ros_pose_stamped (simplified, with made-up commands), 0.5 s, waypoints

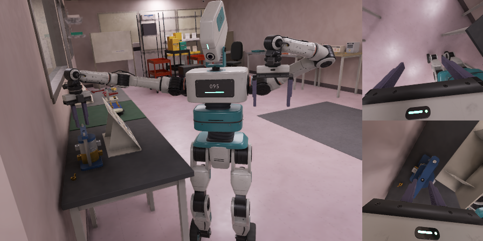R 390 -662 1084, 0 0 -100, -88 48 0, 40. L 312 276 1173, 0 0 -100, 0 -100 0, 128. Base. Camera 1491 211 1498, -91 -27 -32, -27 96 -7
right_pose: {position: {x: 0.3902, y: -0.6618, z: 1.0843}, orientation: {x: -0.510, y: 0.860, z: 0.000, w: 0.000}}
right_gripper: {position: 0.0399}
left_pose: {position: {x: 0.3118, y: 0.2757, z: 1.1735}, orientation: {x: -1.000, y: 0.000, z: 0.000, w: 0.000}}
left_gripper: {position: 0.1280}
base: {forward: 0.0000, left: 0.0000, turn_left: 0.000}

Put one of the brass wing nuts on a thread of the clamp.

right_pose: {position: {x: 0.3924, y: -0.6617, z: 1.0836}, orientation: {x: -0.505, y: 0.863, z: 0.000, w: 0.000}}
left_pose: {position: {x: 0.3111, y: 0.2766, z: 1.1731}, orientation: {x: -1.000, y: 0.000, z: 0.000, w: 0.000}}
base: {forward: 0.0000, left: 0.0000, turn_left: 0.158}
